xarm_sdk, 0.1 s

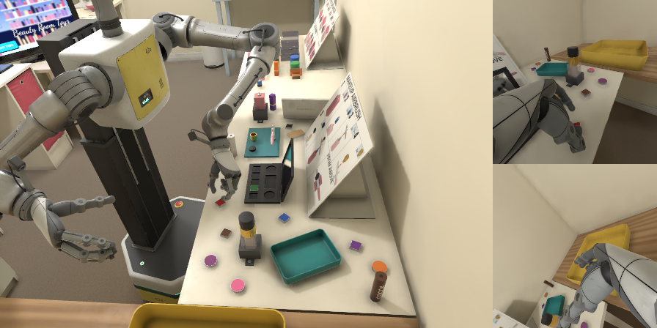R 348 -550 284, 78 55 -30, 52 -84 -17, 104, tips 9 -10 133, 25 112 135, 7 113 135, -11 113 131. L 419 -218 42, -22 -44 -87, -88 47 -1, 19, tips 16 -26 122, 18 -76 124, 7 -47 80, -11 -43 71. Base. Camera 803 -876 778, -30 71 -64, 95 30 -10
right.set_servo_cartesian([348.3, -550.0, 283.8, -149.9, -69.9, 3.4])
right.set_gripper_position(850)
right.move_thumb(8.8, -10.0, 133.1)
right.move_index(24.9, 112.3, 134.9)
right.move_middle(6.5, 112.7, 135.3)
right.move_ring(-11.4, 113.1, 131.3)
left.set_servo_cartesian([419.4, -217.8, 42.5, -179.1, -29.8, -118.7])
left.set_gripper_position(158)
left.move_thumb(15.6, -25.8, 122.1)
left.move_index(17.5, -75.8, 123.8)
left.move_middle(6.8, -46.8, 80.2)
left.move_ring(-10.9, -43.2, 71.4)
base.move(0.0, 0.0, 0.0)

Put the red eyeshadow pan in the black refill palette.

right.set_servo_cartesian([348.4, -549.8, 283.9, -149.8, -69.9, 3.3])
left.set_servo_cartesian([418.3, -218.3, 30.5, -179.2, -30.0, -119.2])
left.set_gripper_position(157)
left.move_thumb(16.0, -25.9, 122.1)
left.move_middle(6.8, -46.9, 80.3)
left.move_ring(-10.9, -43.5, 70.7)
base.move(0.0, -0.3, 0.0)
